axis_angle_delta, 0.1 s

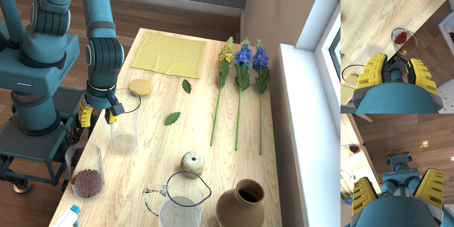R 429 -9 536, 0 0 -100, 0 -100 0, 87. L 430 466 282, 10 -12 -99, 55 -82 16, 43. Camera 967 694 889, -70 -5 -71, -16 98 9

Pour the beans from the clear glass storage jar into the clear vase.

right position: 0.0 0.0 0.0
left position: 0.2 -0.2 -4.5; rotation: -0.23 -0.11 0.97 6.2; gripper: 4.1
